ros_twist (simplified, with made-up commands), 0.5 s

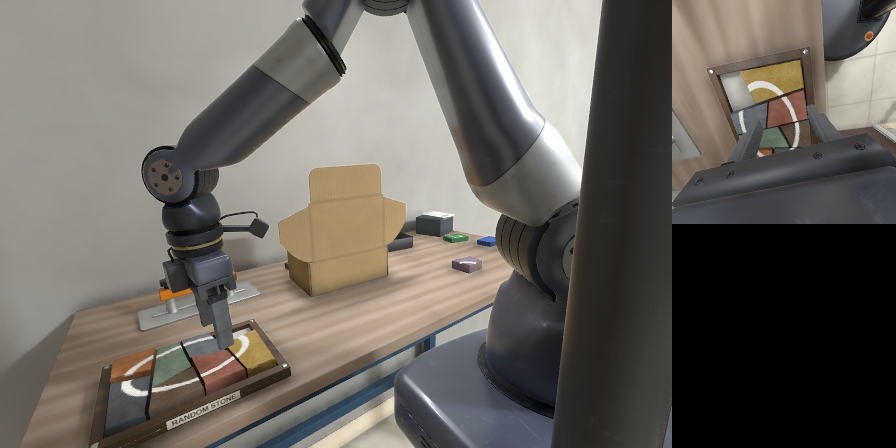R 303 377 89, 5 -5 -100, -97 -25 -3, 65. Base. Camera -143 374 322, 89 -40 -21, -41 -91 -5

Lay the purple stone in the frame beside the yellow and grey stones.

twist: {linear: {x: 0.080, y: -0.215, z: 0.032}, angular: {x: -0.21, y: -0.04, z: -0.07}}
gripper: {position: 0.066}
cmd_vel: {linear: {x: 0.000, y: 0.000}, angular: {z: 0.000}}
